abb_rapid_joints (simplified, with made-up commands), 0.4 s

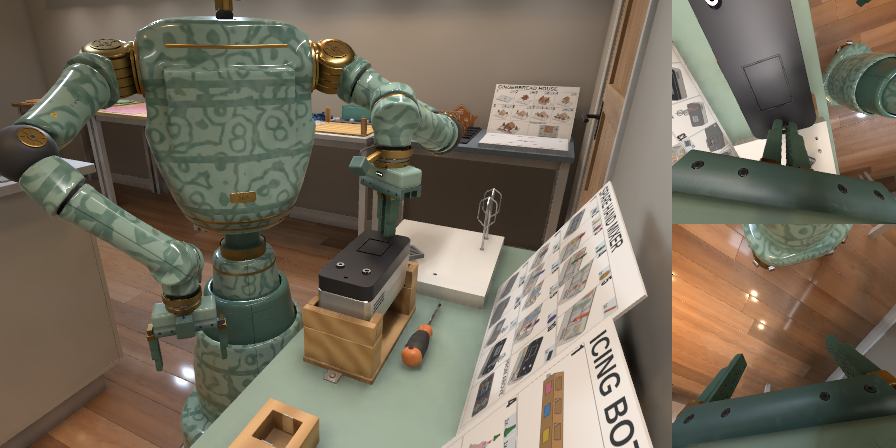R joints 77 24 -125 91 -130 57 -113, 386 -140 717, 0 0 -100, 0 100 0, 110. L joints 58 43 -50 108 121 -139 -148, 452 232 975, -1 -1 -100, -96 -28 1, 7. Torso joints 356. Base. Camera 1118 -67 1283, -88 27 -38, 29 96 0
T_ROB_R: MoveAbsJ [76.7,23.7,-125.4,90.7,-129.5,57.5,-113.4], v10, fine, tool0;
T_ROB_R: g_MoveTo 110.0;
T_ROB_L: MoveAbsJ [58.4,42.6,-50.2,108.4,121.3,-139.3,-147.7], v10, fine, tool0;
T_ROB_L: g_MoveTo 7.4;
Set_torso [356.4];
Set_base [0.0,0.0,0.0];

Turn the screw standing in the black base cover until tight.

T_ROB_R: MoveAbsJ [76.7,23.7,-125.4,90.8,-129.6,57.5,-113.4], v10, fine, tool0;
T_ROB_L: MoveAbsJ [58.4,42.6,-50.4,108.5,121.1,-139.0,-147.0], v10, fine, tool0;
T_ROB_L: g_MoveTo 17.4;
Set_base [-0.1,0.0,0.0];
